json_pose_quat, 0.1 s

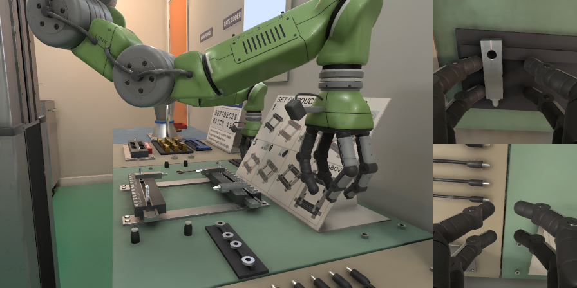R 427 -414 128, 0 0 -100, -9 100 0, 20, tips 18 -18 146, 18 18 146, -18 18 147, -18 -18 147. L 585 172 26, 0 0 -100, -3 100 0, 43, tips 18 28 147, 18 -31 147, -18 -30 147, -18 30 147. Base. Camera 114 -759 273, 33 93 -18, 94 -33 1
{"right": {"position": [0.427, -0.414, 0.128], "rotation": [0.000, -0.043, 0.999, 0.000], "gripper": 0.020, "thumb": [0.018, -0.018, 0.146], "index": [0.018, 0.018, 0.146], "middle": [-0.018, 0.018, 0.147], "ring": [-0.018, -0.018, 0.147]}, "left": {"position": [0.585, 0.172, 0.026], "rotation": [0.001, 0.017, -1.000, 0.000], "gripper": 0.043, "thumb": [0.018, 0.028, 0.147], "index": [0.018, -0.031, 0.147], "middle": [-0.018, -0.030, 0.147], "ring": [-0.018, 0.030, 0.147]}, "base": [0.000, 0.000, 0.000]}

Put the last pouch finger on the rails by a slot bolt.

{"right": {"middle": [-0.018, 0.017, 0.146]}, "left": {"position": [0.585, 0.168, 0.025], "gripper": 0.030, "thumb": [0.018, 0.023, 0.147], "index": [0.018, -0.022, 0.147], "middle": [-0.018, -0.022, 0.147], "ring": [-0.018, 0.022, 0.147]}}
